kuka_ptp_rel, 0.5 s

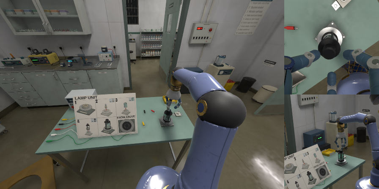R joints 26 19 22 87 -7 76 156, 513 -69 1001, 0 0 -100, -93 -37 0, 48, tips 0 -32 147, 28 16 147, -27 16 146. Torso joints 427. Camera 27 149 1467, 81 -2 -59, -3 -100 0

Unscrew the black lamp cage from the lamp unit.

PTP_REL {A1 -2.72, A2 0.99, A3 -3.12, A4 3.70, A5 0.51, A6 -4.83, A7 15.31}
GRIP(44.1)
SET_thumb({thumb_x 0.0, thumb_y 2.8, thumb_z 0.3})
SET_index({index_x -2.7, index_y -2.3, index_z 0.7})
SET_middle({middle_x 2.1, middle_y -1.0, middle_z 0.6})
